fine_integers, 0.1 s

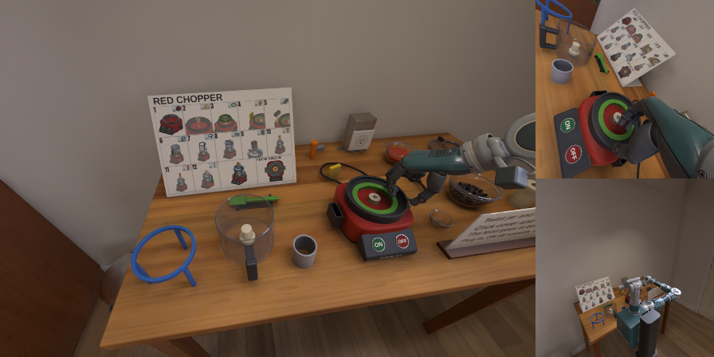R 420 -376 134, 4 3 -100, 77 64 6, 29, tips 15 21 125, 24 65 125, 6 65 125, -10 40 66, -22 39 59. Base. Camera 134 -18 485, 74 -11 -67, -15 -99 0
42039,-37577,13413,13255,28197,785,2931,1512,2053,12508,2369,6477,12539,617,6491,12527,-988,4034,6580,-2164,3891,5949,0,0,0

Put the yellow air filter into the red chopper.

42062,-37484,15042,13238,28210,770,2354,1512,2753,12508,2365,6469,12539,614,6499,12524,-992,4122,6594,-2142,3888,5956,0,0,0
